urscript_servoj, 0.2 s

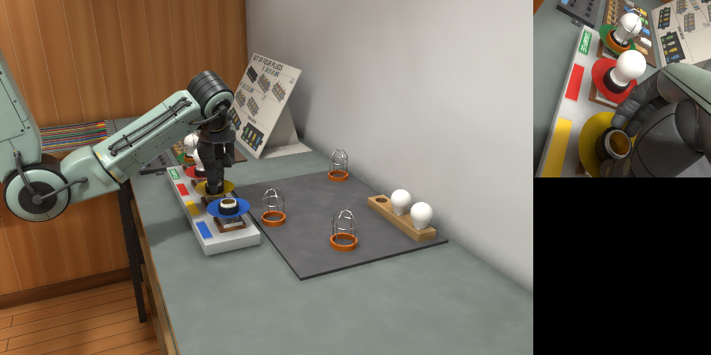R joints -14 4 113 35 -100 -57, 458 217 90, 1 0 -100, 14 99 0, 40, tips 19 26 149, 31 85 150, 8 86 150, -13 48 80. Torso joints 683. Base. Camera 419 -762 512, 15 91 -39, 98 -17 -3
servoj([-0.2394, 0.0769, 1.9757, 0.6027, -1.7375, -0.9925])
rq_move(166)
set_thumb([0.019, 0.026, 0.149])
set_index([0.031, 0.085, 0.150])
set_middle([0.008, 0.086, 0.150])
set_ring([-0.013, 0.048, 0.080])
set_torso([0.683])
set_base([0.000, 0.000, 0.0000])

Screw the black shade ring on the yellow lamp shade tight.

servoj([-0.2314, 0.1132, 1.9291, 0.6442, -1.7995, -1.0904])
rq_move(170)
set_thumb([0.019, 0.029, 0.148])
set_index([0.031, 0.083, 0.150])
set_base([0.000, 0.000, -0.0002])
